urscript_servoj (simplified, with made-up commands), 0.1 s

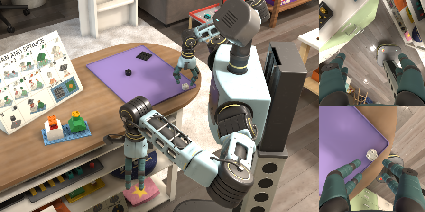R joints 67 134 -96 141 -98 64 17, 184 -444 71, 0 0 -100, -99 17 0, 46, tips 19 -31 131, 19 31 131, -19 31 132, -19 -31 131. L joints 151 76 -129 120 112 -102 131, 368 323 287, 0 0 -100, 0 -100 0, 112, tips 19 66 131, 19 -66 131, -19 -66 131, -19 66 131. Torso joints 639. Base. Camera 315 1189 1231, -1 -78 -63, -100 -2 3
right: servoj([1.1755, 2.3412, -1.6809, 2.4579, -1.7051, 1.1084, 0.3038])
right: rq_move(150)
right: set_thumb([0.019, -0.031, 0.131])
right: set_index([0.019, 0.031, 0.131])
right: set_middle([-0.019, 0.031, 0.132])
right: set_ring([-0.019, -0.031, 0.131])
left: servoj([2.6389, 1.3306, -2.2534, 2.0871, 1.9464, -1.7792, 2.2843])
left: rq_move(0)
left: set_thumb([0.019, 0.066, 0.131])
left: set_index([0.019, -0.066, 0.131])
left: set_middle([-0.019, -0.066, 0.131])
left: set_ring([-0.019, 0.066, 0.131])
set_torso([0.639])
set_base([0.000, 0.000, 0.0000])

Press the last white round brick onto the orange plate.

right: servoj([1.1550, 2.3207, -1.7540, 2.4433, -1.7731, 1.0429, 0.3224])
left: servoj([2.6385, 1.3314, -2.2539, 2.0881, 1.9452, -1.7789, 2.2845])
set_base([0.000, 0.000, -0.0002])
